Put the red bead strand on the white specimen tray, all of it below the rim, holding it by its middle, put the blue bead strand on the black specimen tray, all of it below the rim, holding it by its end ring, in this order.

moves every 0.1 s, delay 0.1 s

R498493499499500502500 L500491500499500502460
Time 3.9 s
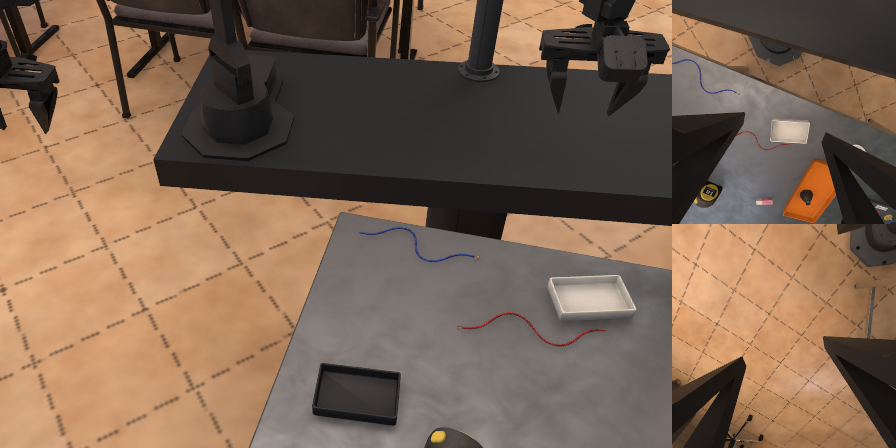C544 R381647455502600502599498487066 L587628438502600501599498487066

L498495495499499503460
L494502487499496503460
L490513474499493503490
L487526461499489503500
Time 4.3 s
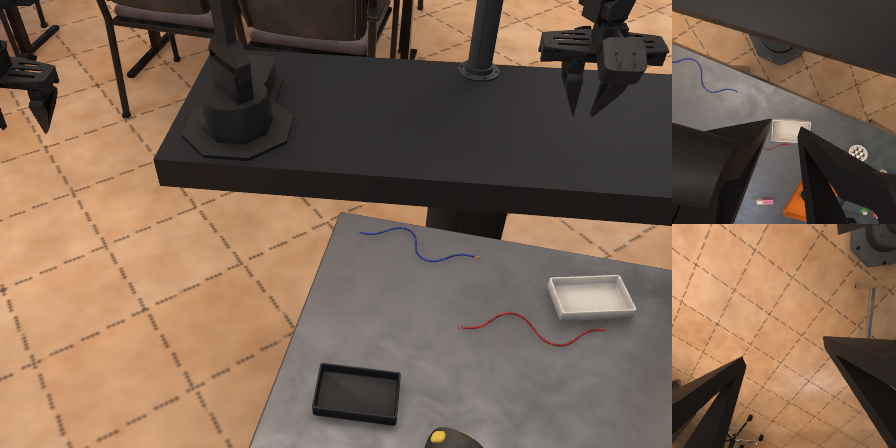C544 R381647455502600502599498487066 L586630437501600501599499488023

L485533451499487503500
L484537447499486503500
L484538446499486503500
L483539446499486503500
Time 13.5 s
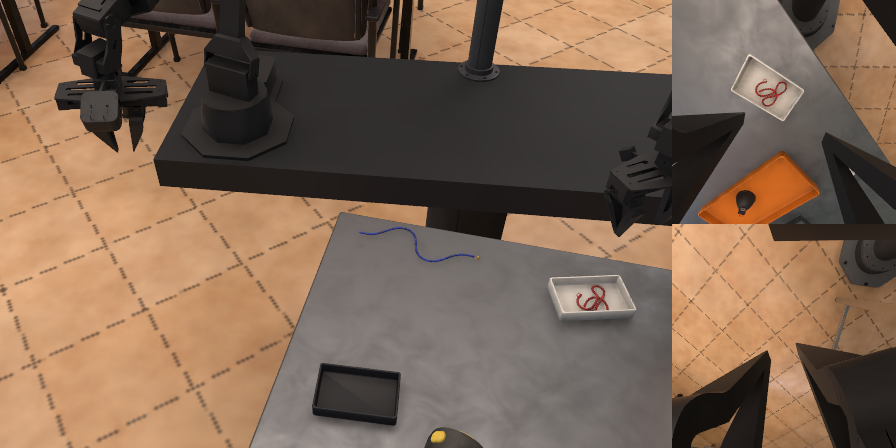C544 R423652448500600501599499513023 L604653407499600503594500535066

R571509491499486501500
R571512491500486501500
R571509488499486500500 L499482496
R572508485499486500500
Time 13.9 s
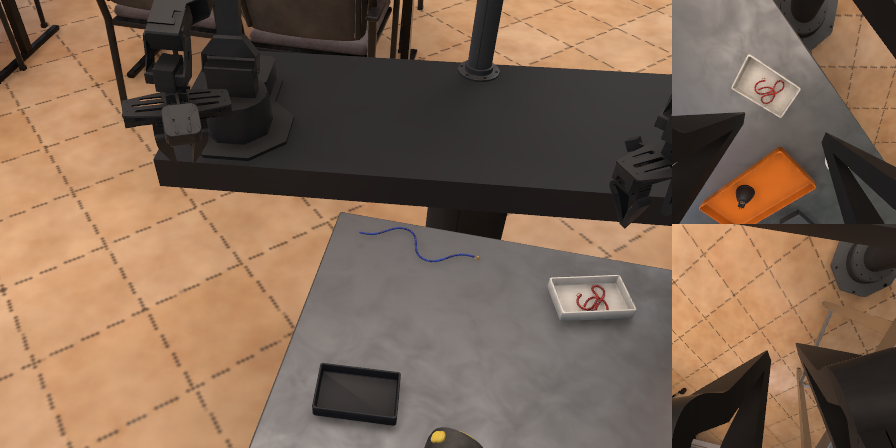C544 R446656445500600501596500527023 L604651408499600503593500536066

R572507485498486500500
R574505484497487500500
R574505485497487500500
R574505485497486500500
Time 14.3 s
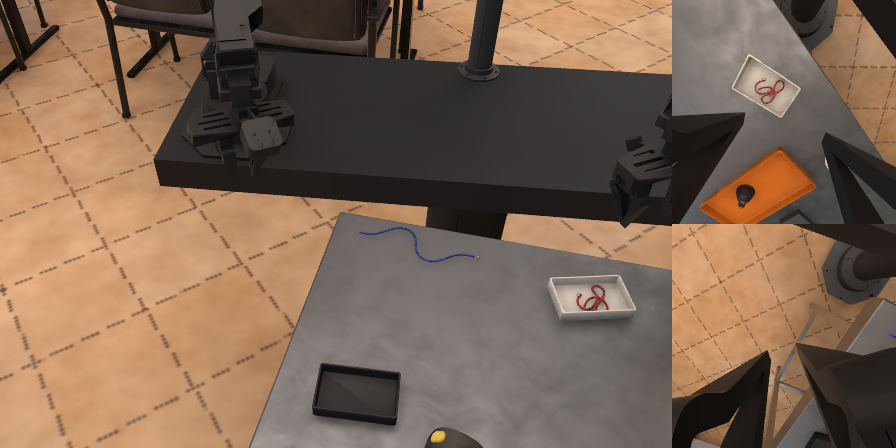C544 R468660442499600502591500541023 L604651407499600503593500536066

R574505486498486500500
R574506486498486499500
R574506487498487499500
R574506487498487499500
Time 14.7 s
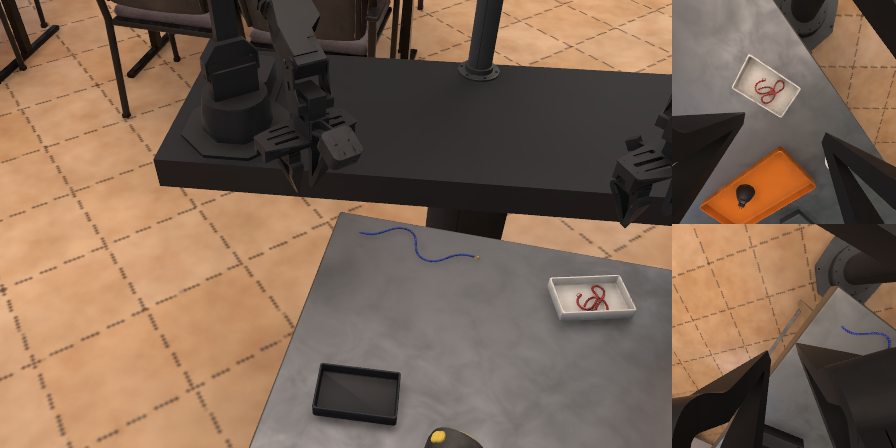C544 R490663439498600501584501554023 L604651407499600503593500536066

R575506488498487499500
R576506487498487499500
R576505487498486499500
R576504487498486499500
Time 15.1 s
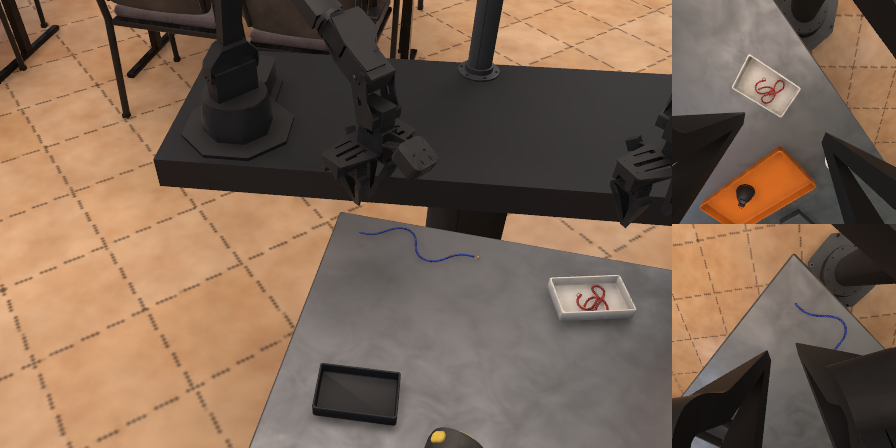C544 R512667436498600501576501565023 L605651407499600503593500536066

R576504487498486499500
R576505488498486499500
R575507489498486498500
R572510489498485498500
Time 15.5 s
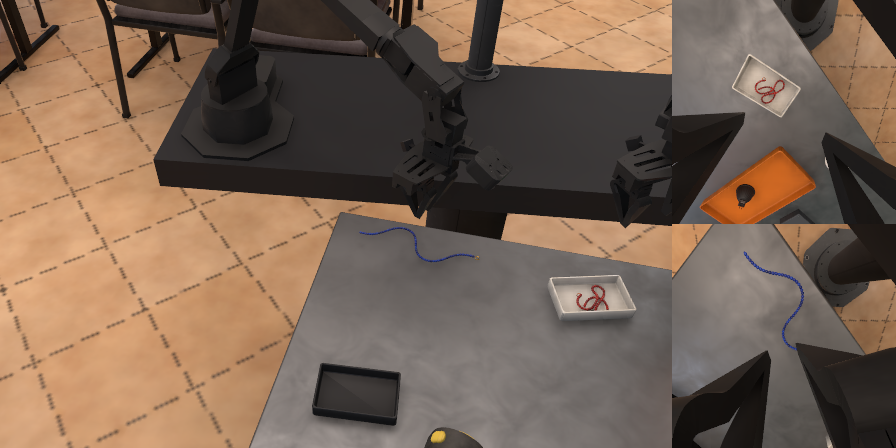C544 R535671432497600501566502575023 L605651407499600503593500536066

R561520491498485498500
R546529493498486498500
R528531496499489499500
R514526498499492499500
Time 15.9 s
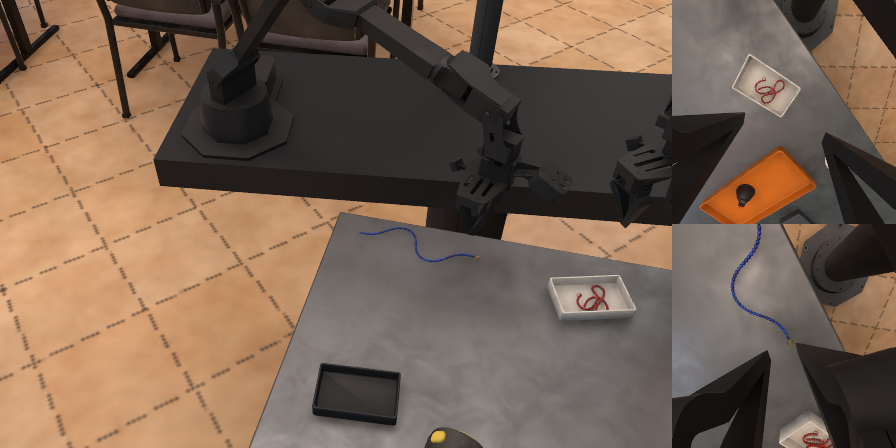C544 R554679430497600500553502585023 L605651407499600503593500536066

R507513498
R505502498
hold
hold
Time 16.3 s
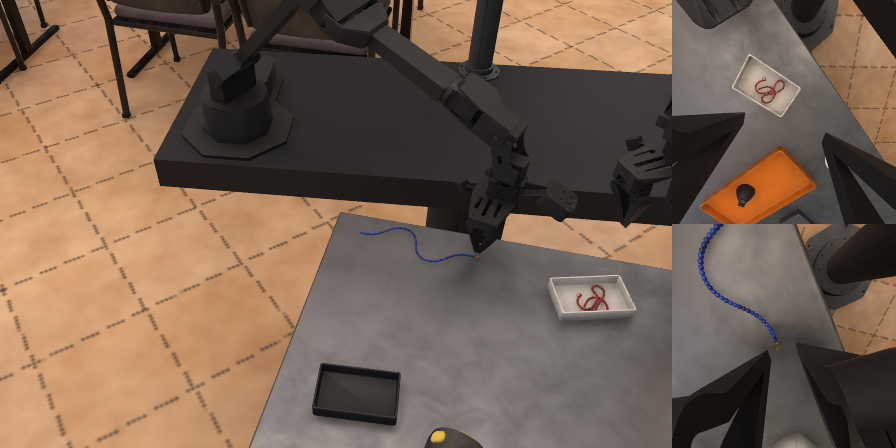C544 R556687429497600500548502588023 L605651407499600503593500536066

R500501494500501498500
R499506489502503497500
R497511488503504497500
R497511487502504497500
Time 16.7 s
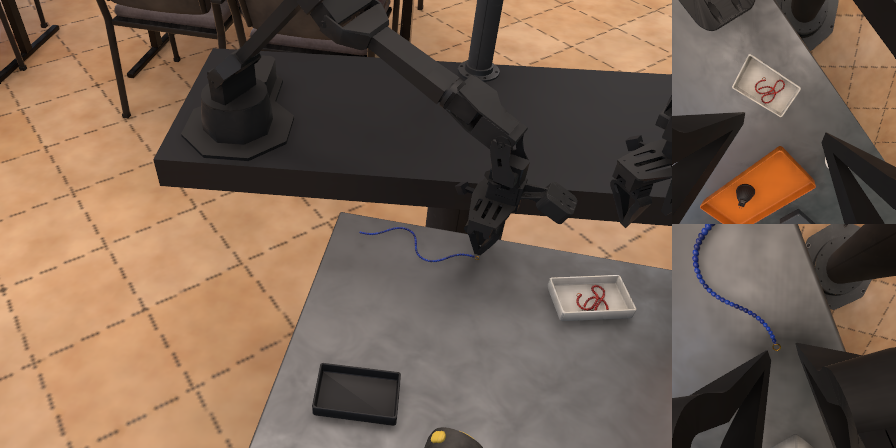C544 R556688429497600501548501588023 L605651407499600503593500536066

R500504489
hold
hold
R501490490
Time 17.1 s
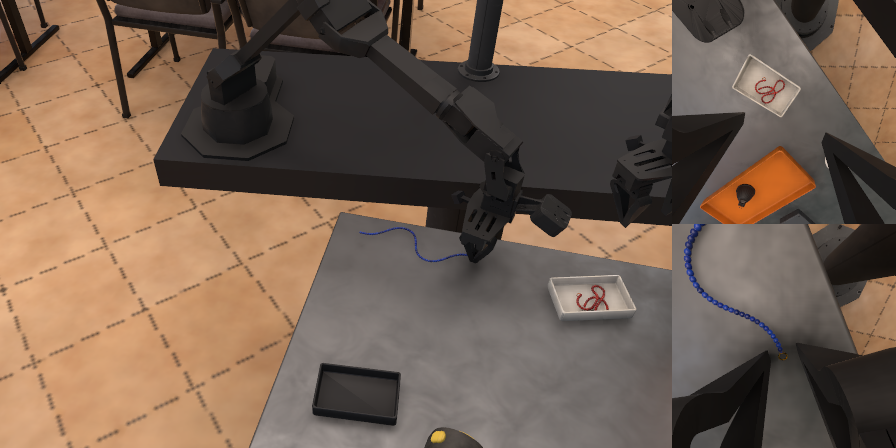C544 R555691428498600504550497587023 L605651407499600503593500536066

R501481490497501498500
R502484490498501498500
R503490491498501499500
R505494493499501499500
R503499495
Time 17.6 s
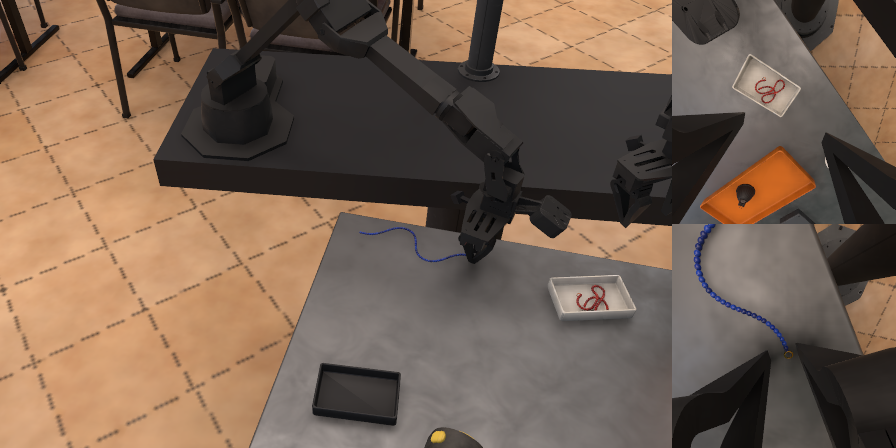C544 R555690427497600504550498586023 L605651407499600503593500536066

R503501496
R503501496
R503502496
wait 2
R505488494498500497500
R507478493497500497500
R509479496498500497500
R511485499499500498500
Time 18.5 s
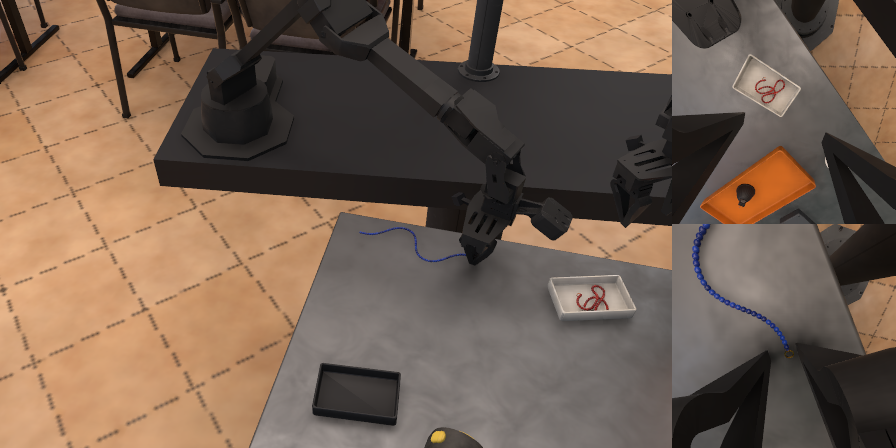C544 R555691427497600505550498586023 L605651407499600503593500536066

R510492501
R508499503499500499500
R506503503
R505503501
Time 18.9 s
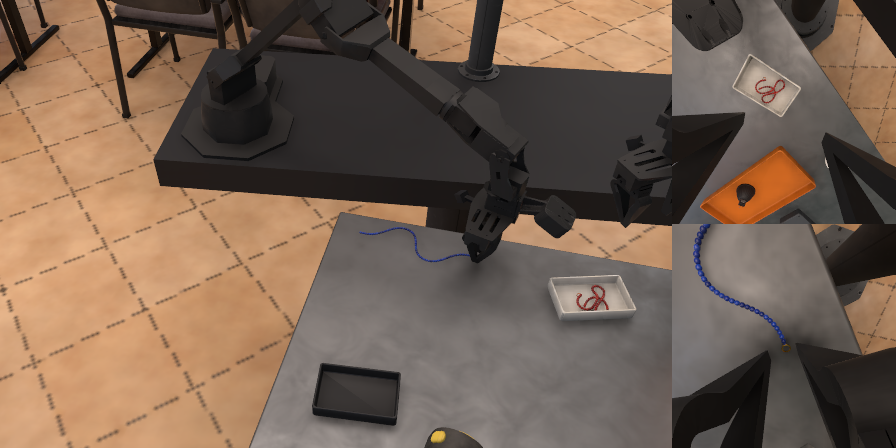C544 R556690427496600505550498586023 L605651407499600503593500536066

hold
hold
R503499500499500499485
hold
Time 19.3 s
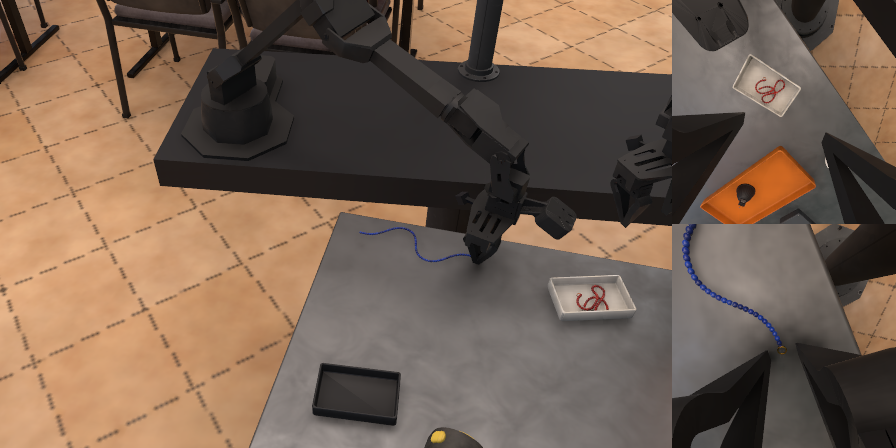C544 R556691428496600505550498586023 L605651407499600503593500536066

R500499496
R500499496499501499497
hold
R499499496
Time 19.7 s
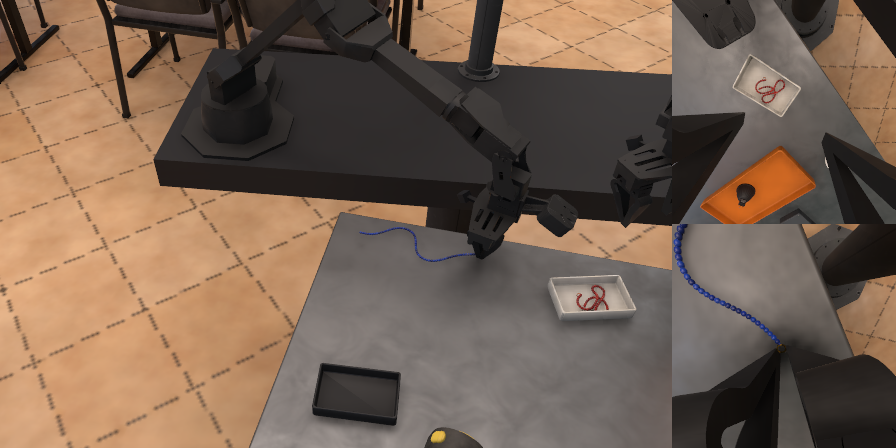C544 R557691429497600505550497587007 L605651407499600503593500536066

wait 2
R502485494498500498500
R504473493497500497500
R501464493
R499456492
R497445490
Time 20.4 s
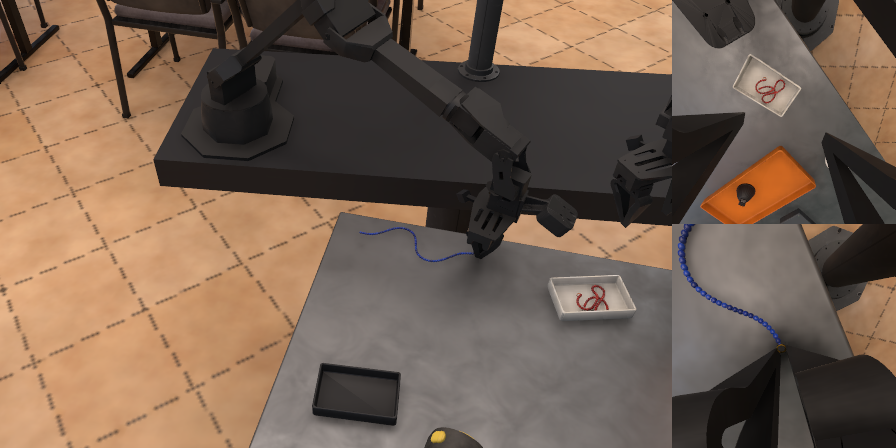C544 R557690429496600505549498587007 L605650407498600503593500536066

R494437487495500494500
R492426484494501493500
R490416482493501492500
R487411481493501492500
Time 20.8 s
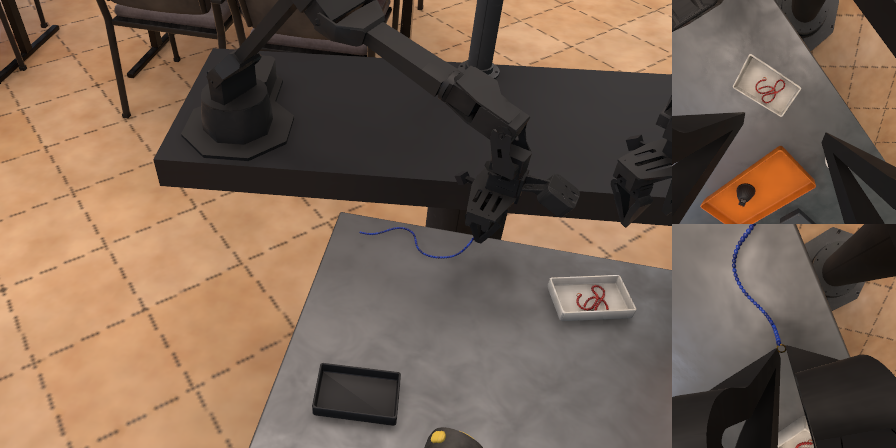C544 R555678427497600504549498587007 L605650407498600503593500536066

R484408480492501492500
R481408481492501492500
R479409481492501491500
R477412480492501491500
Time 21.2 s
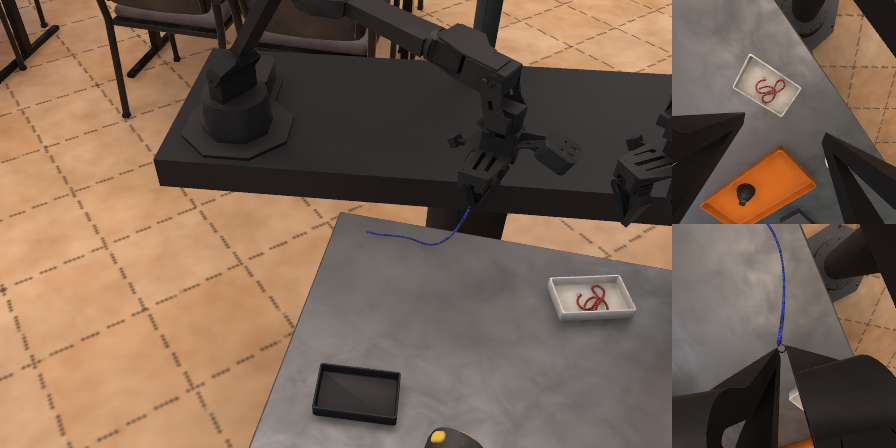C544 R550658423501600500550499586007 L605650407498600503593501536066

R475415477491501492500
R473419473490501492500
R471425469488501493500
R470437462486501493500
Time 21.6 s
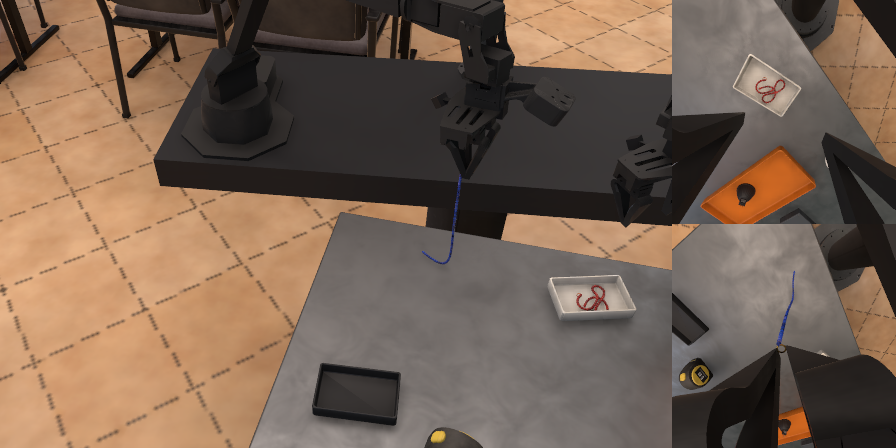C544 R543637417506600495551501586007 L605650407498600503593501536066

R468448455485501493500
R466457449484501493500
R464462444482502493500
R463472441481502494500
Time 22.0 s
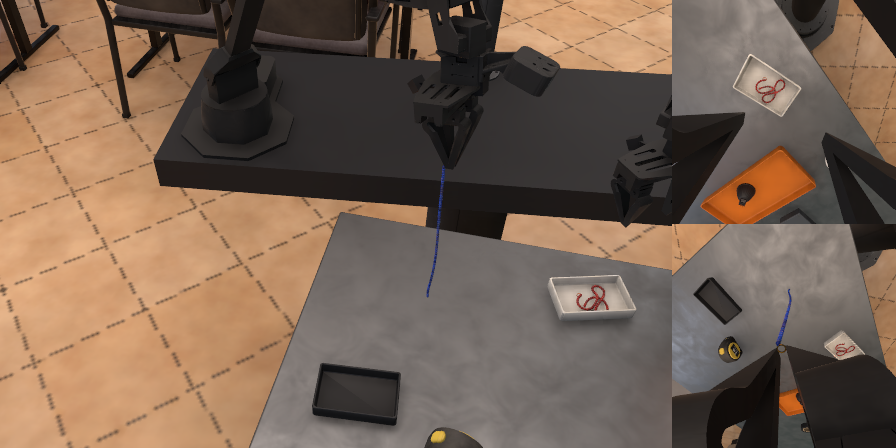C544 R534625404511598484551509586007 L605650407498600503593501536066

R463480439481502495500
R466482439481501494500
R468482440481501494500
R471483444481501494500
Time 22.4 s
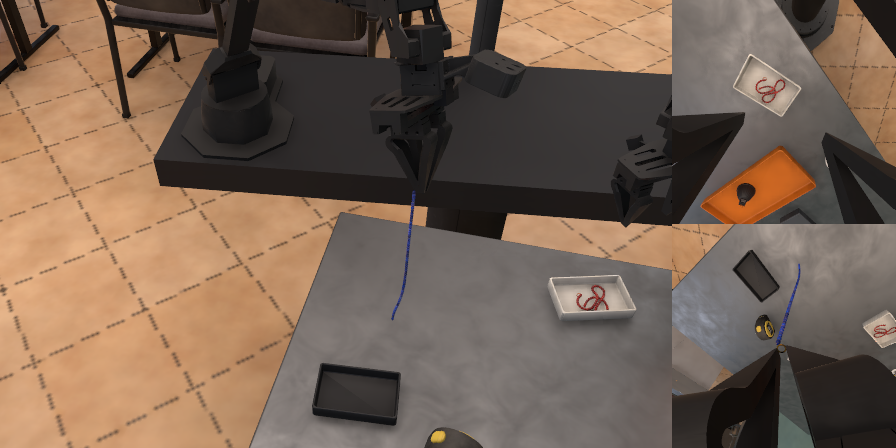C544 R523621386515593467553521583007 L605650407498600503593501536066

R474485451483501495500
R479486459485501496500
R482487467488500496500
R487486475490500497500
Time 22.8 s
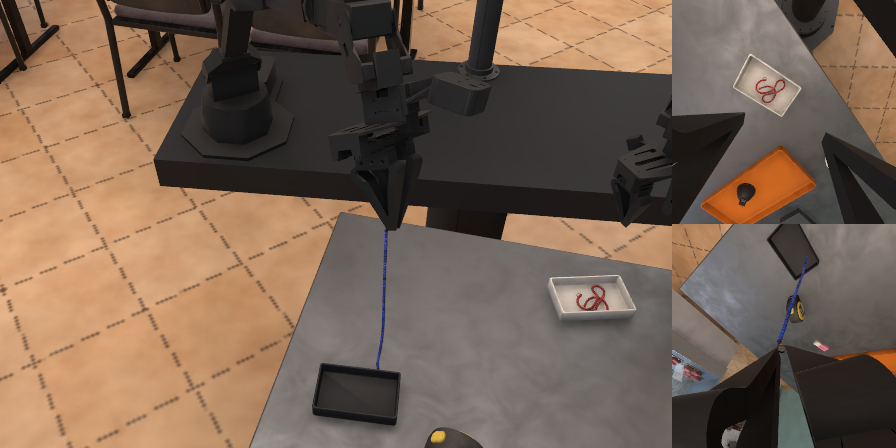C544 R514620370518586453554531578007 L605650407498600503593501536066

R490486482492500497500
R494486489
hold
hold
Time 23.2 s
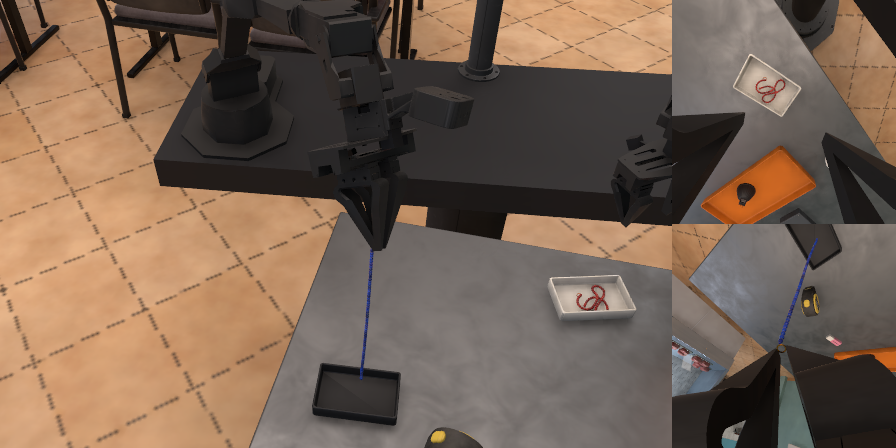C544 R510620364519583448555535576007 L605650407498600503593501536066

R499486497
hold
hold
hold
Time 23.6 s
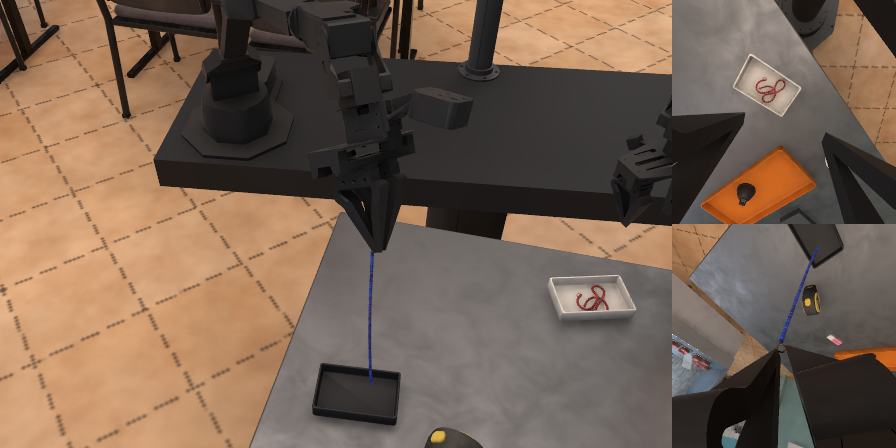C544 R510620364520583448555535576007 L604650407498600503593501536066

hold
hold
hold
hold
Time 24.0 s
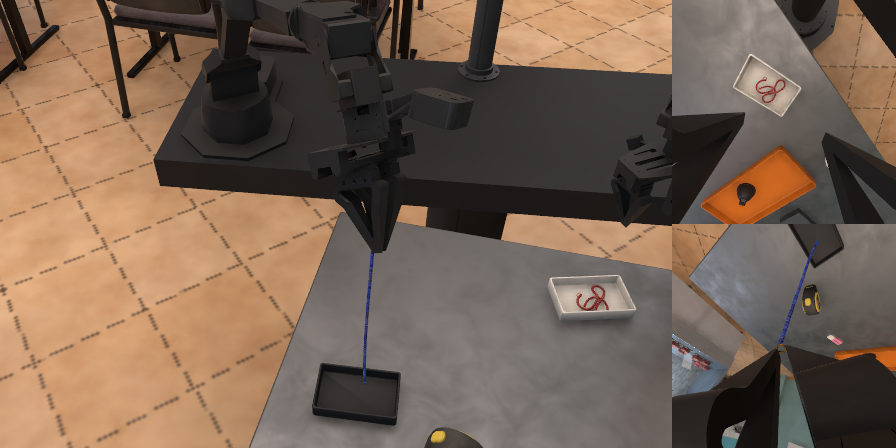C544 R510620364520583447555535576007 L604650407498600502593501536066

hold
hold
hold
hold
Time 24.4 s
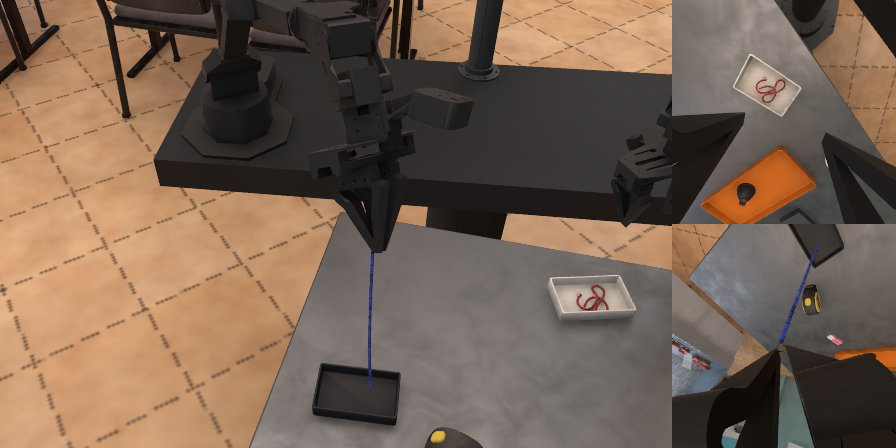C544 R510620364520583447555535576007 L604650407498600502593501536066

hold
hold
hold
hold
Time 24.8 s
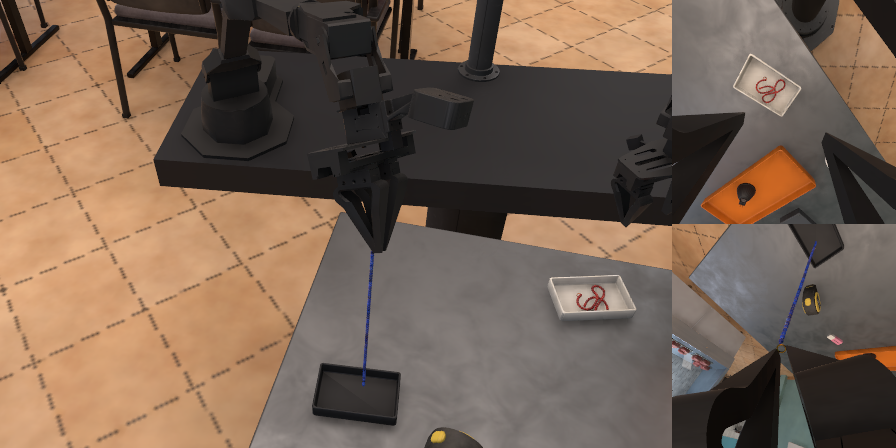C544 R510620364520583447555535576007 L604650407498600502593501536066

hold
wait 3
R499498499499500500500
R499511499502500501500
R498522499504500501500
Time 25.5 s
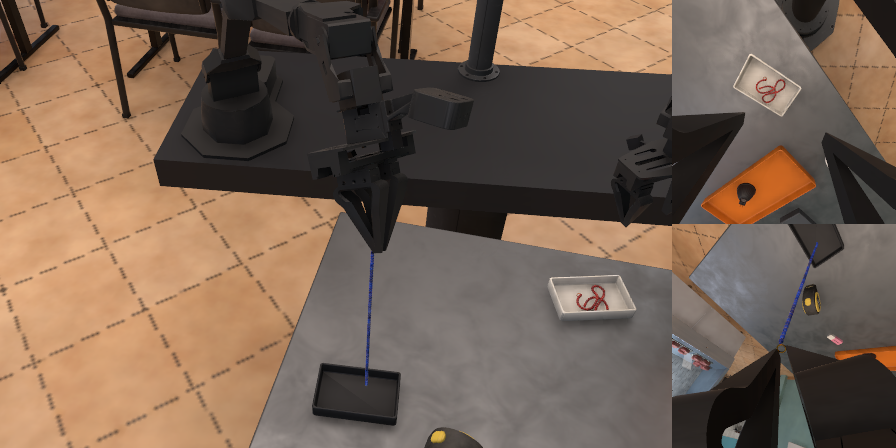C544 R510621363520583447555535576007 L605650407498600502593501536066

R497530499505500502500
R495534499506500502500
R493537498507500502500
R491541499507500503500
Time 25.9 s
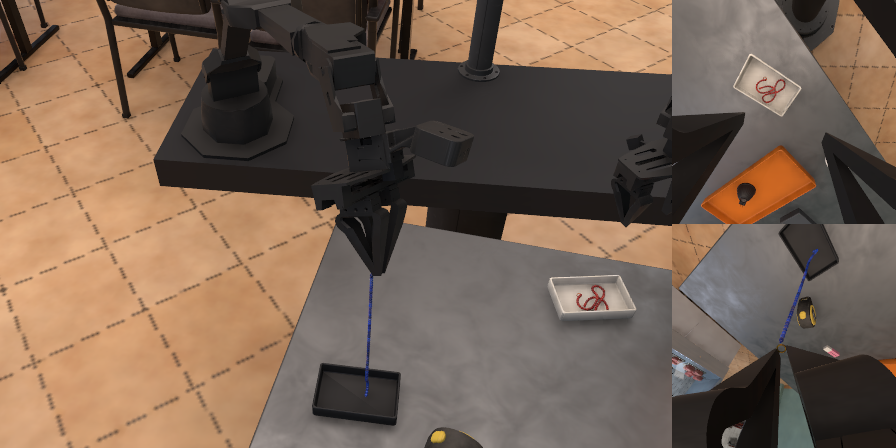C544 R510631364518587453554531578007 L604650407498600502593501536066

R490543499508500503500
R489544499508500503500
R490544499508500503500
R489544500508500503500
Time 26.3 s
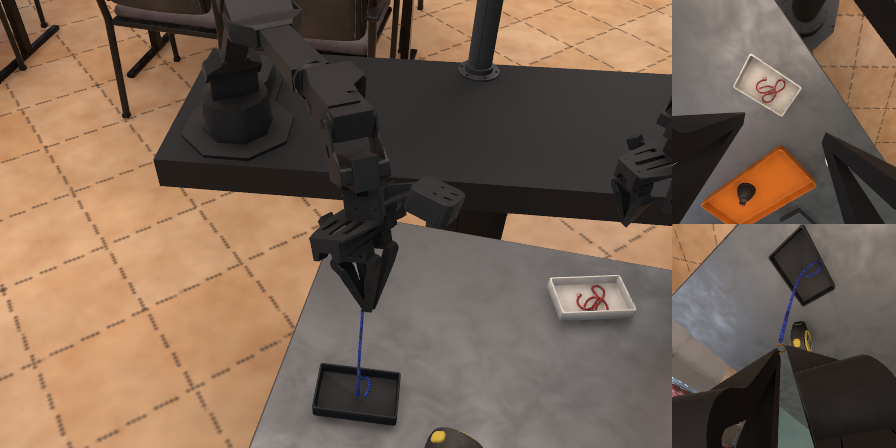C544 R508646364514592463553525581007 L604650407498600502593501536066

R489544500508500503500
R489541498508500503500
R490539496507500503500
R490538495506500503500
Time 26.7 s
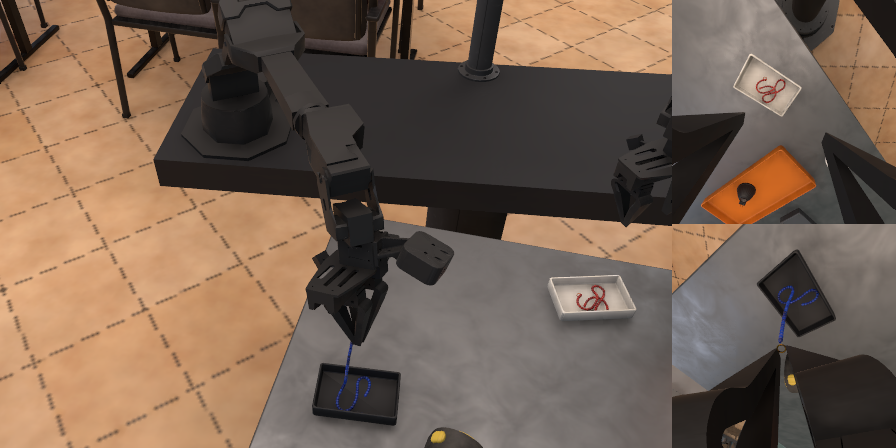C544 R506662365511596473552518584007 L604650407498600502593501536066

R491534494505500503500
R493529494504500502500
R494523495503500502500
R496516494502500501500
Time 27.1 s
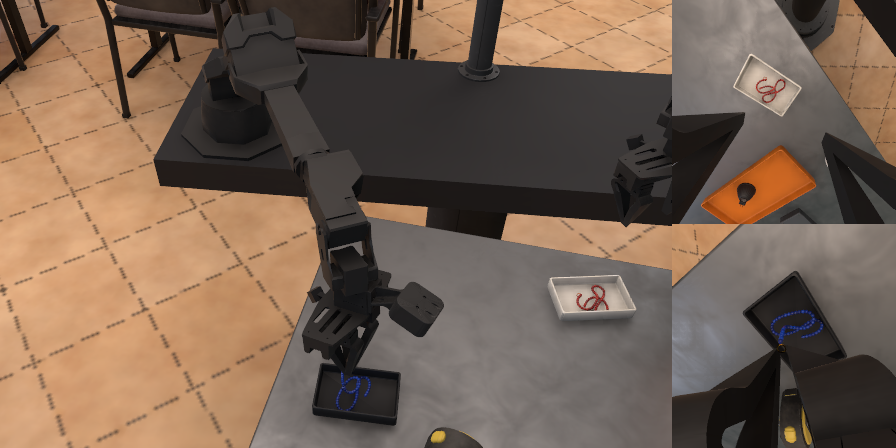C544 R503678365507598482551512585007 L604650407498600502593501536066

R497510494501500501500
R498502494
hold
R499490493
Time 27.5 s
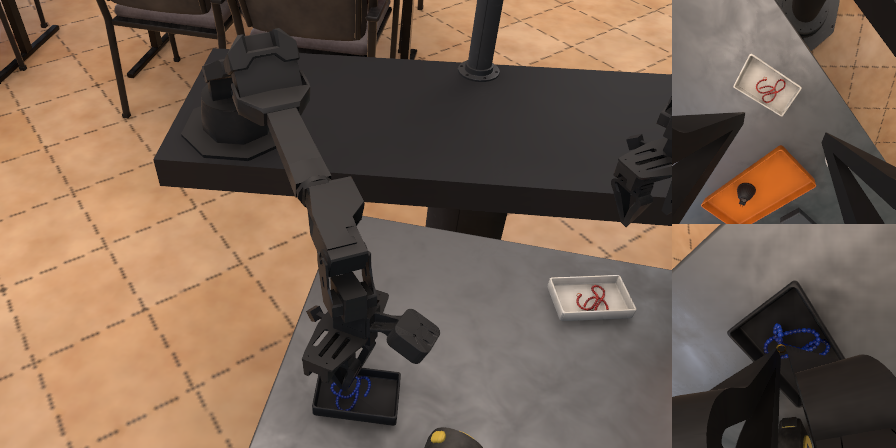C544 R502686365505599487551508586007 L604650407498600502593501536066

hold
hold
R499489494497500499512
hold
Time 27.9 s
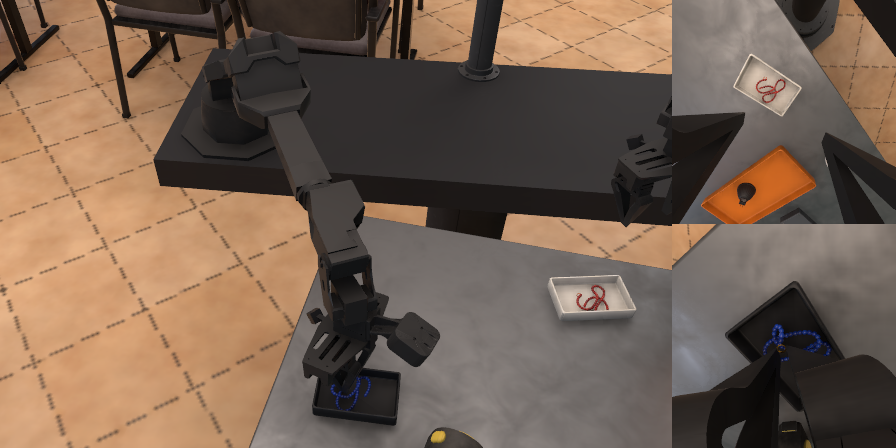C544 R502686365505599488551508586007 L604650407498600502593501536066

hold
hold
R499486494
R499474494496501499500
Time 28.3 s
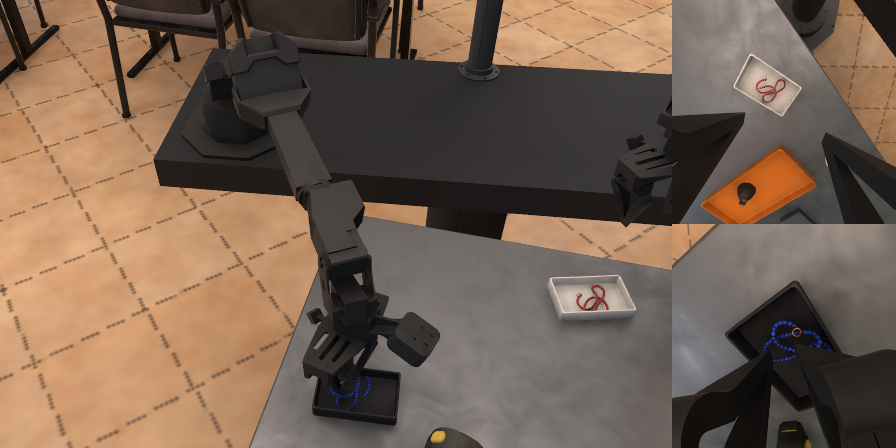C544 R502686365505599487551508586019 L604650407498600502593501536066

R500459493495501498500
R500440493493501498500
R501421493491501497540
R501406495489501497540
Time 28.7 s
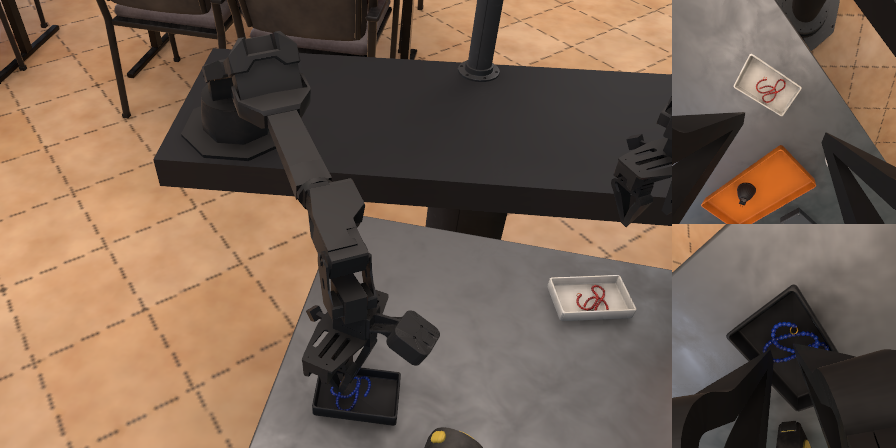C544 R502684366504599489551507586019 L604650407498600502593501536066

R500403499489501496535
R500413502490501497500
R500427503491501497500
R501446501
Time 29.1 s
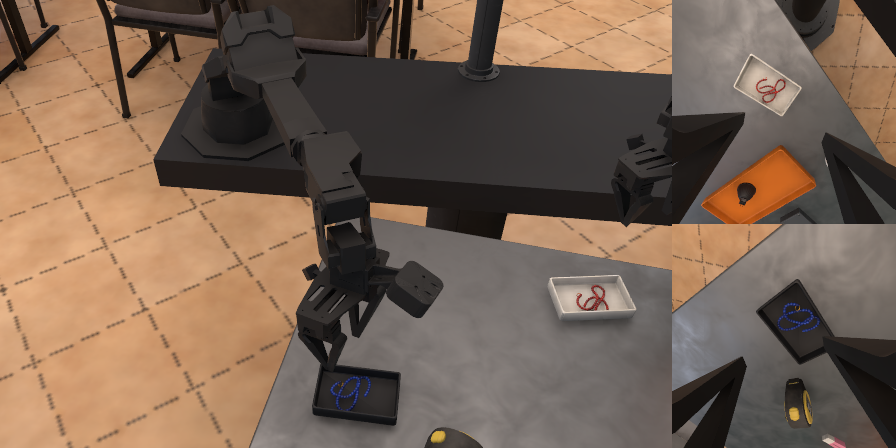C544 R501665366506599484551511585066 L605650407498600502593501536066

R502459500493500498500
R502468498
hold
hold
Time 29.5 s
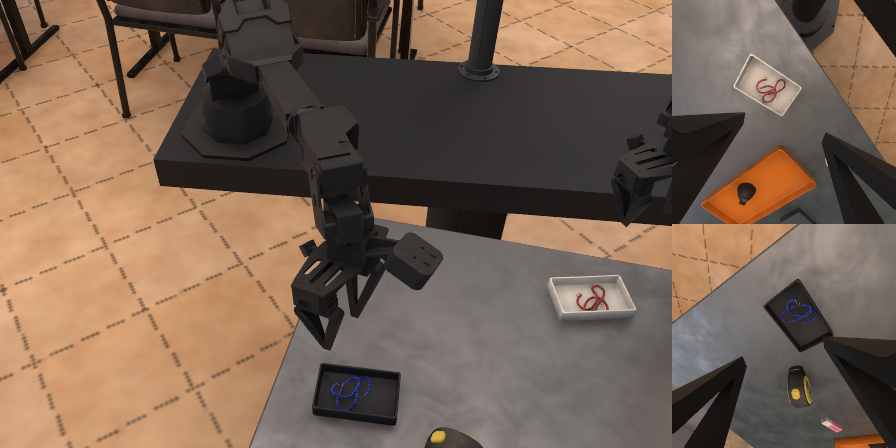C544 R501658367506598482552513584066 L604650407498600502593501536066

hold
hold
hold
hold
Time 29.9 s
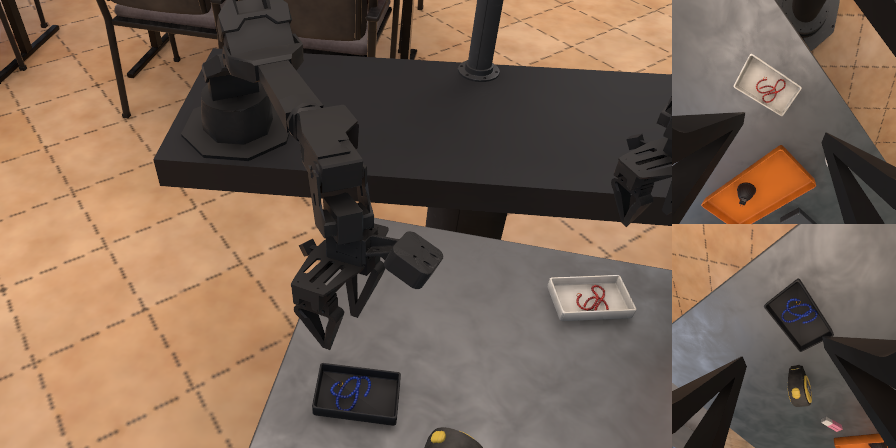C544 R501658367506598482552513584066 L604650407498600502593501536066

hold
hold
hold
hold
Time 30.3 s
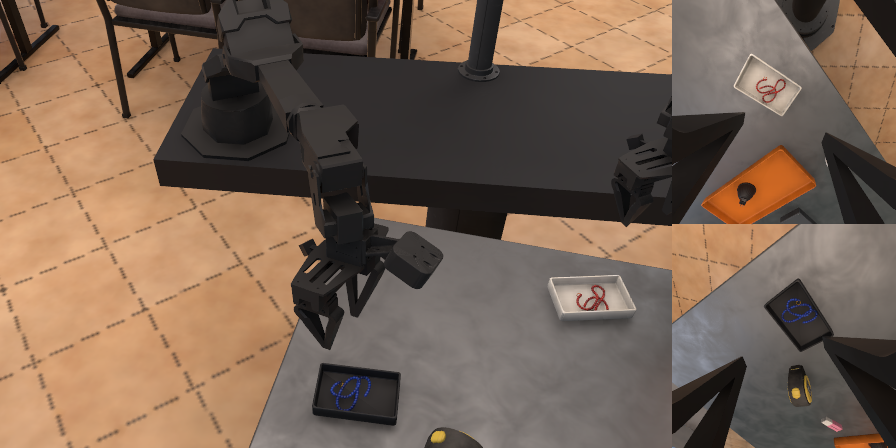C544 R501658367506598482552513584066 L604650407498600502593501536066

hold
hold
hold
hold
